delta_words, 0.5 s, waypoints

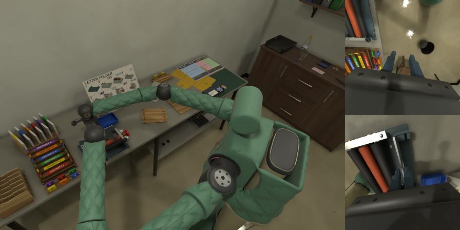R -430 1140 875, 0 100 0, -64 0 77, 9. L -263 948 555, 1 100 -1, 47 -1 -88, 36. Base. Camera 2052, 7 72 69, 100 -9 0

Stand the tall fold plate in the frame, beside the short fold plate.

R right 70 up 90 away 70 tipaway 1 cw 8 open 80 L right 0 B500500500
